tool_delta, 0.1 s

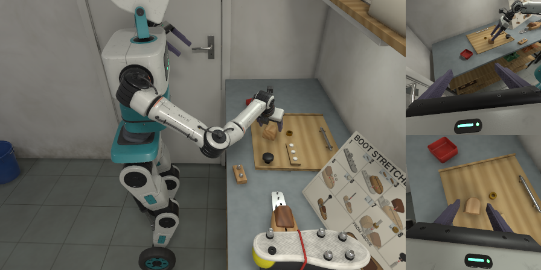R 286 767 1069, 28 83 49, 86 0 -50, 80. L -119 521 1440, 75 59 -28, -36 2 -93, 128. Base. Camera 843, -2 60 80, 100 4 0

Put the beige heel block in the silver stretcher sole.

R492500519500500500500 L500500500 B500500500
